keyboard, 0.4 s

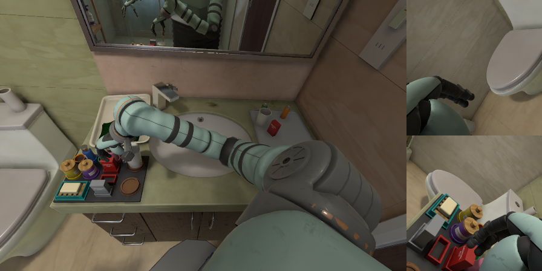R -229 457 296, 1 100 -1, -99 1 13, 39, tips 13 13 105, 18 64 105, 3 65 105. L -485 463 -69, 0 100 0, 97 0 -24, 81, tips 13 10 103, 18 -89 104, 3 -90 105. Base. Head -46 45. Camera 600, 5 75 66, 100 -7 0

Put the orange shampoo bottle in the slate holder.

R> d75 r2 w59 e12 x8 thumb 0 3 -1 index 0 -2 0 middle 0 -2 0
